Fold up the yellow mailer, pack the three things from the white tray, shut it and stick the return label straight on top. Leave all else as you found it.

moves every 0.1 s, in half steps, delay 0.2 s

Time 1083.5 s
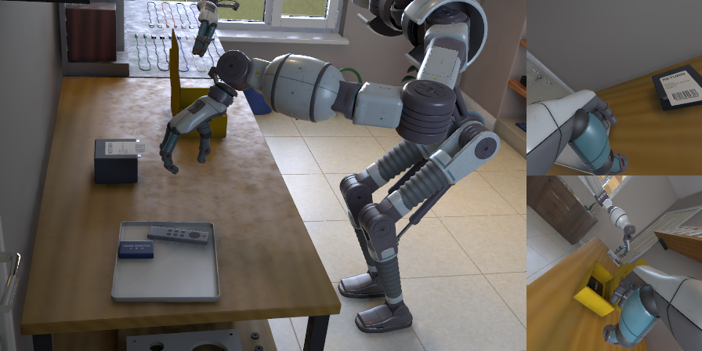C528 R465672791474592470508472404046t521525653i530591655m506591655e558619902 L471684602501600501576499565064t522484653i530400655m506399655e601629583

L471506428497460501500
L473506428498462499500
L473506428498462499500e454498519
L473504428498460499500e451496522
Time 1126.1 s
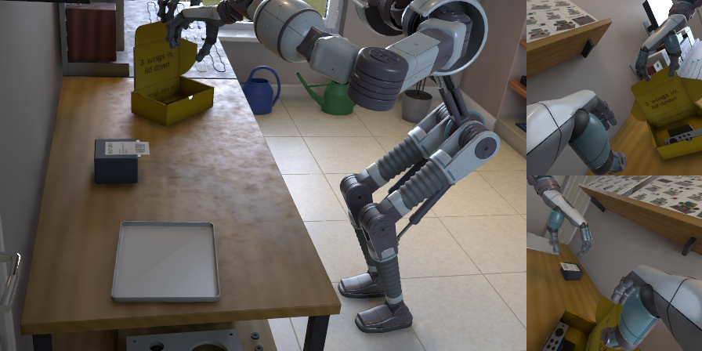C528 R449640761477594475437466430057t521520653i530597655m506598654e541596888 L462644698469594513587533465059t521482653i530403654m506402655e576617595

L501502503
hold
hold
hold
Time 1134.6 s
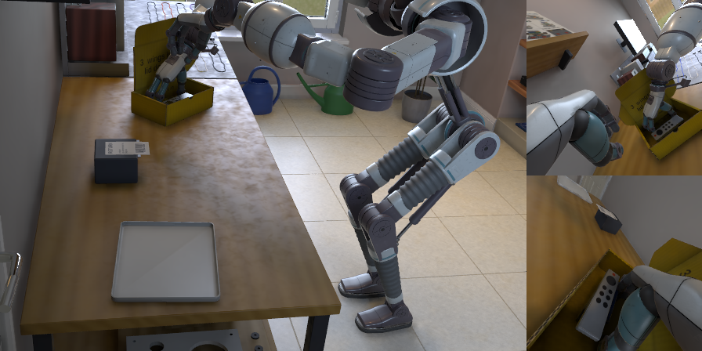C528 R443707756494600505441500419093t521501653i530616654m506615654e518609863 L458650702471594518568534434023t521464653i530421655m506420655e572619597

Rt500494500i500506500m500506500 L482524513493540506500
Rt500492500i500508500m500506500 L482524513494540504500
Rt500494500i500504500 L482524513494540504500
Rt500498500 L482524513493538506500
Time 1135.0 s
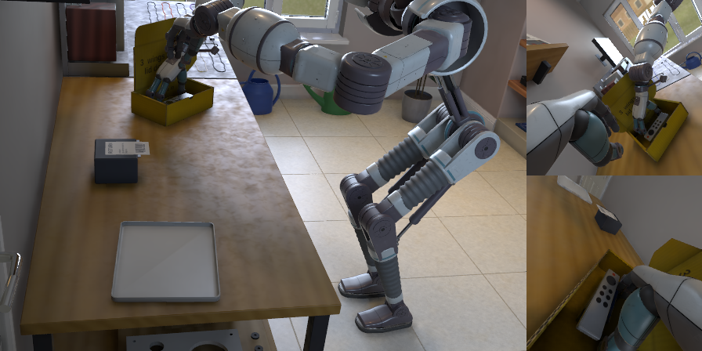C528 R443707756493600505441500419101t521498653i530620654m505619655e518609863 L455655704473594522545533417023t521464653i530421655m506420655e566625602

Ri500498500 L484524515492538505500
R500494500 L482522515492540505500
R498470499e503482503 L482522515492540504500e454514549
R497440501e508468507 L482524513492540504500e456508550
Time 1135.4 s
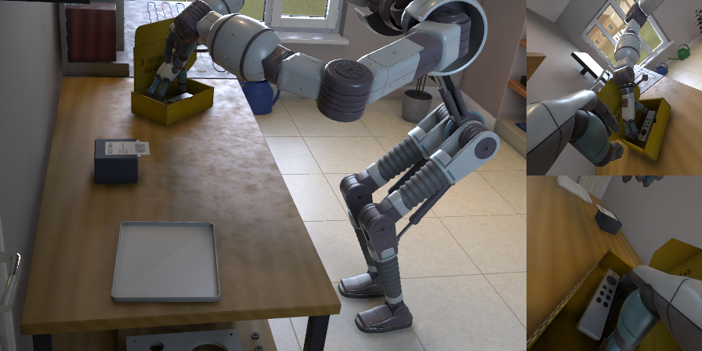C528 R443707756494600505441500419107t521494653i530622655m505622654e518609863 L451660707476594525519530406023t521464653i530421655m506420655e558632611

R498412499e512460513 L482522513492538505500e455502552
R503398497e513458511 L484522515493538506500
R512398490e516458514 L484522515492538504500
R525406484497502501500e519460518 L482524515492540504500
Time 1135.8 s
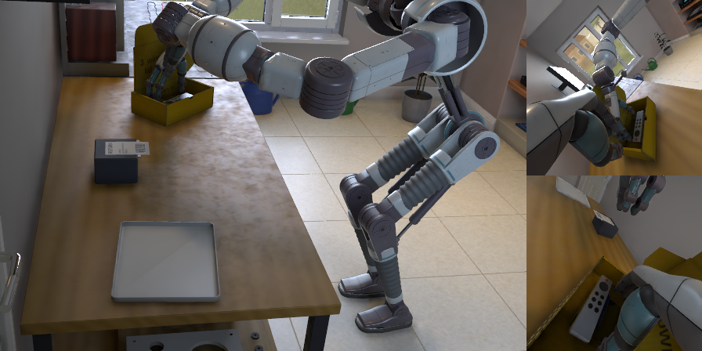C528 R443694756493600505441500419107t521494653i530621654m505622654e520602866 L448665710480594527490525404023t521464653i530421655m506420655e548633621

R540420479491510507500e524470526 L479528518492540505500
R550428476485516512500e532480540 L479536522492538505500
R558444477480520514500e530500539 L477550532492534505500
R560452477479520516500e528512538 L472566541492528504500
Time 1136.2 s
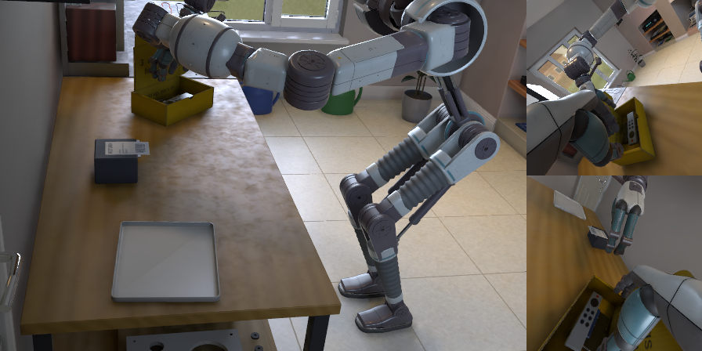C528 R449676752490599501438495422107t521494653i530622654m505622654e525596871 L444670714484595529463521410023t521464653i530421655m506420655e538633636

R558460477479520516500e525518535 L470586551493518502500
R557456474477520517500 L472590552
R559456473477522515500 L483564534
R559454473479522516500
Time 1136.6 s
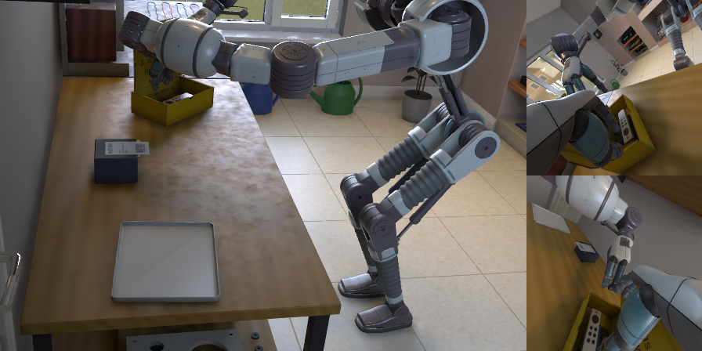C528 R461665747478597489429477434106t521494653i530621654m505622654e530599878 L439685723488595528447517417023t521464653i530421655m506420655e531638654

R561456474479520518500
R557460474479518516500e497520501
R533476485488512510500e494508493
R511492493
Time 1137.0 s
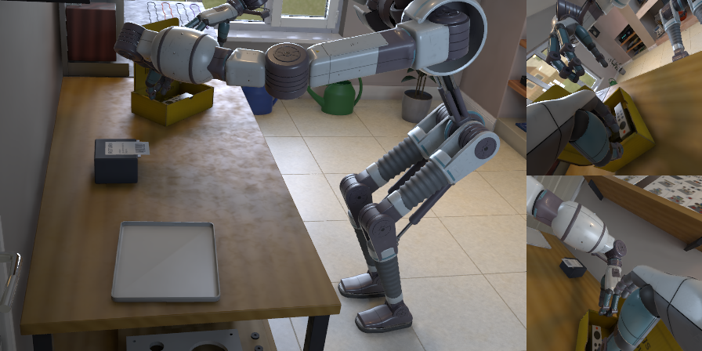C528 R472655742465591479424459450107t521494653i530621654m505622654e531604880 L438690725487595527447516417023t521464653i530421655m506420655e530638656

hold
L500502500
hold
hold
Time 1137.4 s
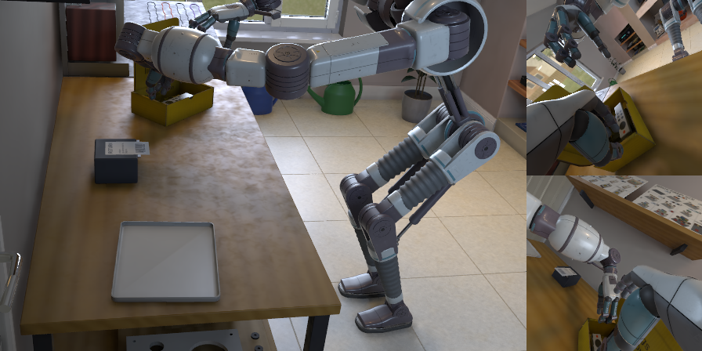C528 R475653740461589477423455455107t521494653i530621654m505622654e530604879 L438690725487596527447516417023t521464653i530421655m506420655e530638656

L500498500
R500500500
hold
hold
L506524500
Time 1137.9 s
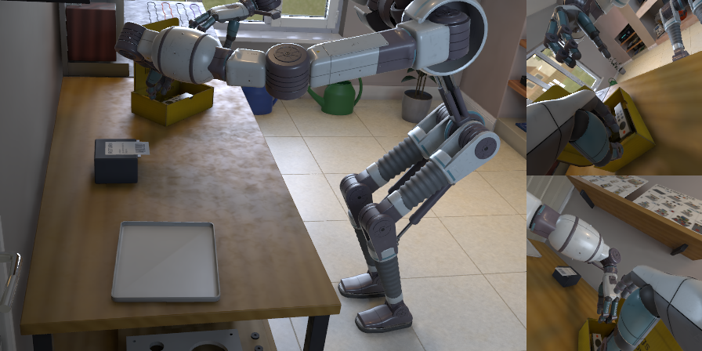C528 R475653740461589477423455454107t521494653i530621654m505622654e530604879 L438690725487595527447516417023t521464653i530421655m506420655e530638655

L511546500500498500500
L509554499
L501538498e504514500
L500522500
hold
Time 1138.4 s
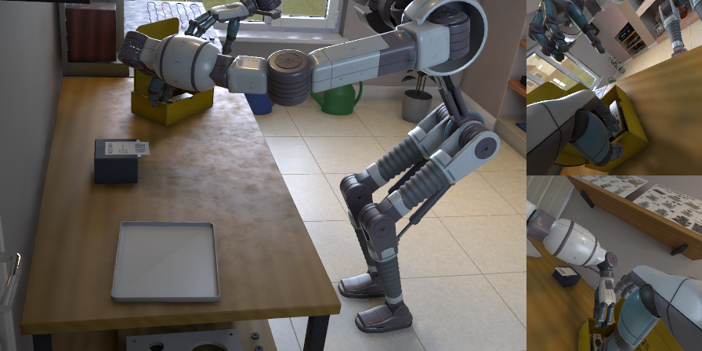C528 R475653740461589477423455454107t521494653i530621654m505622654e530604879 L439698725487596527448516416023t521464653i530421655m506420655e532643655

hold
Lt500496500i500504500m500504500
Lt500495500i500505500m500505500
R500500500 Lt500495500i500506500m500506500
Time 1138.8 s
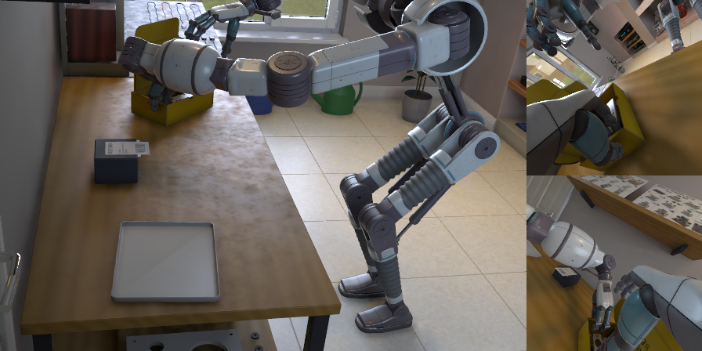C528 R475653740461589477423455454107t521494653i530621654m505622654e531604879 L439700725487595527448516416021t521463653i530421655m506421655e532643655

Lt500495500i500506500m500506500
Lt500501500i500506500m500506500
Lt500501500i500506500m500506500
Li500506500m500503500
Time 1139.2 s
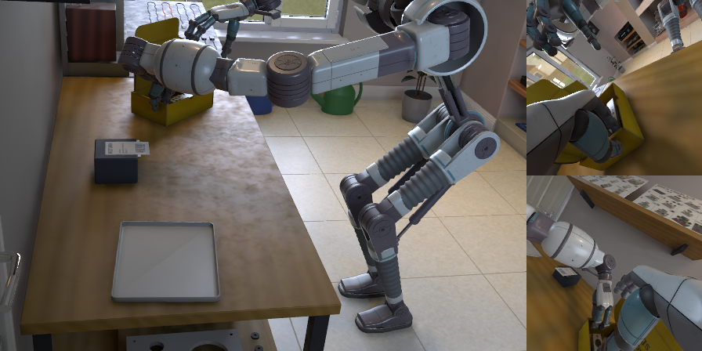C528 R475653740461589477423455454107t521494653i530621654m505622654e530604879 L439700725487596527448516416010t521459654i530429655m506428655e532643655

Lt500496499i500502499m500501499
Lt500492498i500503498m500502498
Lt501488497i500504497m500503498
Lt501489497i500505498m500504498
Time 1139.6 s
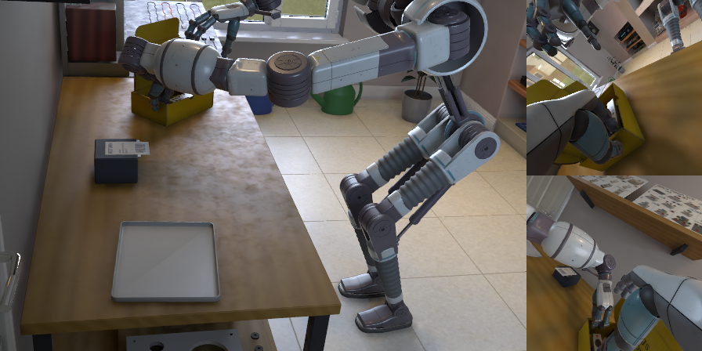C528 R475653740461589477423455454107t521494653i530621654m505622654e531604879 L439700725487596527448516416008t521459653i530432655m506430655e532643655

Li500506498
hold
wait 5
L512498492500494500500
L525498484500486500500
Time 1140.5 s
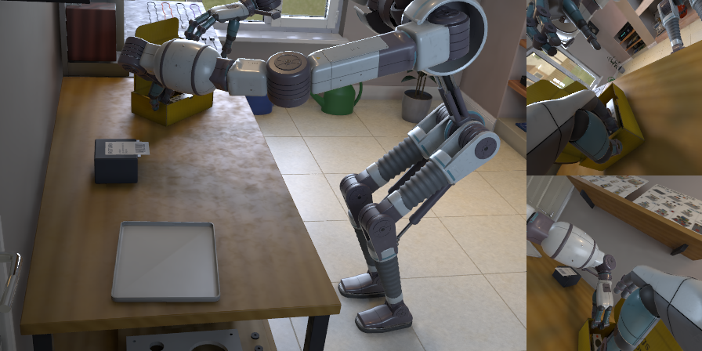C528 R475653740461589477423455454107t521494653i530621654m505622654e531604879 L439700725487596527448516416006t521458653i530433654m506430655e532643655

L540498472502478501500
L551498466502472501500
L561500461502468501500e571512383
L568500461503464499500
